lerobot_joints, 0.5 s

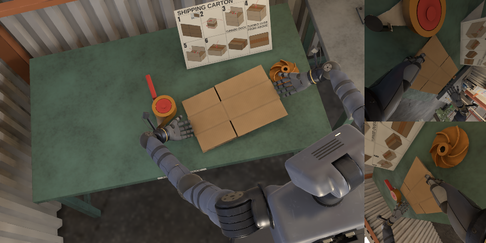R joints 30 21 -22 56 85 -69 61, 584 -123 154, -8 100 -3, 43 1 -90, 29, tips 56 104 74, 26 141 100, 5 154 101, -18 142 100, -40 121 87. L joints 30 19 12 37 69 -86 50, 562 256 117, 8 -99 7, -30 4 95, 30, tips 55 -104 74, 26 -141 100, 4 -156 96, -18 -145 97, -40 -122 87. Torso joints 856. Base. Camera -91 284 1674, 39 1 -92, -26 -96 -12
{"right_j1.pos": 30.1, "right_j2.pos": 21.0, "right_j3.pos": -22.2, "right_j4.pos": 55.7, "right_j5.pos": 85.5, "right_j6.pos": -69.3, "right_j7.pos": 61.4, "right_grip.pos": 30, "right_thumb_x.pos": 55.8, "right_thumb_y.pos": 104.1, "right_thumb_z.pos": 74.0, "right_index_x.pos": 26.3, "right_index_y.pos": 141.4, "right_index_z.pos": 99.8, "right_middle_x.pos": 4.6, "right_middle_y.pos": 153.9, "right_middle_z.pos": 101.1, "right_ring_x.pos": -17.7, "right_ring_y.pos": 142.2, "right_ring_z.pos": 99.7, "right_little_x.pos": -39.7, "right_little_y.pos": 121.3, "right_little_z.pos": 87.4, "left_j1.pos": 29.7, "left_j2.pos": 19.1, "left_j3.pos": 11.6, "left_j4.pos": 37.3, "left_j5.pos": 69.4, "left_j6.pos": -85.9, "left_j7.pos": 50.0, "left_grip.pos": 31, "left_thumb_x.pos": 55.3, "left_thumb_y.pos": -103.9, "left_thumb_z.pos": 74.1, "left_index_x.pos": 26.4, "left_index_y.pos": -141.3, "left_index_z.pos": 99.8, "left_middle_x.pos": 3.9, "left_middle_y.pos": -156.1, "left_middle_z.pos": 96.3, "left_ring_x.pos": -17.8, "left_ring_y.pos": -144.9, "left_ring_z.pos": 97.2, "left_little_x.pos": -39.6, "left_little_y.pos": -121.7, "left_little_z.pos": 86.9, "t1.pos": 855.9, "forward.pos": 0.0, "left.pos": 0.0, "turn_left.pos": 0.0}

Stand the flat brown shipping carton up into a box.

{"right_j1.pos": 42.1, "right_j2.pos": 15.4, "right_j3.pos": -18.5, "right_j4.pos": 23.9, "right_j5.pos": 95.4, "right_j6.pos": -82.9, "right_j7.pos": 38.7, "right_grip.pos": 14, "right_thumb_x.pos": 56.0, "right_thumb_y.pos": 104.4, "right_thumb_z.pos": 74.3, "right_index_x.pos": 27.2, "right_index_y.pos": 143.5, "right_index_z.pos": 96.7, "right_middle_x.pos": 4.6, "right_middle_y.pos": 143.0, "right_middle_z.pos": 113.0, "right_ring_x.pos": -17.7, "right_ring_y.pos": 141.0, "right_ring_z.pos": 101.8, "right_little_x.pos": -40.0, "right_little_y.pos": 122.8, "right_little_z.pos": 85.1, "left_j1.pos": 33.3, "left_j2.pos": 19.3, "left_j3.pos": 12.0, "left_j4.pos": 28.3, "left_j5.pos": 70.9, "left_j6.pos": -87.0, "left_j7.pos": 44.8, "left_grip.pos": 31, "left_thumb_x.pos": 55.7, "left_thumb_y.pos": -103.1, "left_thumb_z.pos": 74.1, "left_index_x.pos": 27.2, "left_index_y.pos": -143.5, "left_index_z.pos": 96.9, "left_middle_x.pos": 2.4, "left_middle_y.pos": -156.8, "left_middle_z.pos": 95.8, "left_ring_x.pos": -17.7, "left_ring_y.pos": -144.8, "left_ring_z.pos": 97.3, "left_little_x.pos": -39.8, "left_little_y.pos": -123.9, "left_little_z.pos": 83.8, "t1.pos": 855.4, "forward.pos": 0.0, "left.pos": 0.0, "turn_left.pos": 0.0}
